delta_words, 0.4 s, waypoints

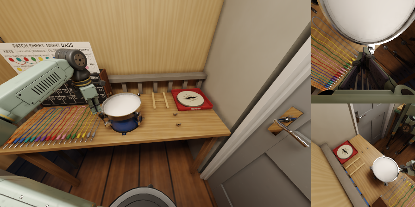R -301 357 390, 0 100 0, 74 0 -68, 0. Head -16 39. Camera 533, 0 63 78, 100 0 0

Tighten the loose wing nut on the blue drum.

R right 46 near 8 cw 1
